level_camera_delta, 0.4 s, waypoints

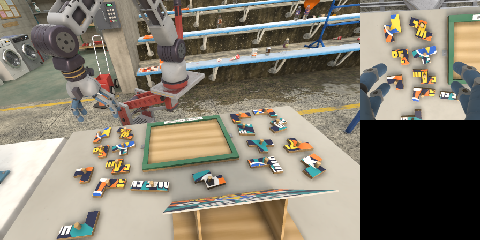R -322 314 487, 0 99 14, 100 -1 6, 107, tips 18 -61 147, 18 62 147, -18 62 147, -18 -62 147. Base. Camera 1335, -5 61 79, 100 8 0

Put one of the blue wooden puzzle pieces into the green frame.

R492530411487505500475t500510500i500483500m500483500r500517500 B500500500
